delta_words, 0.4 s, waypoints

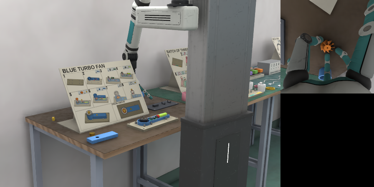R -54 500 1896, 0 100 0, -33 0 94, 51, tips 0 -32 147, 113 -36 129, 20 28 146, -20 28 146, -113 -37 129. Base. Camera 518, 0 24 97, 100 -1 0

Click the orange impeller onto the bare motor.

R left 1 down 1 away 1 tipaway 0 close 14t500508500i500500500m495494500r504494500l500500500 B500500500
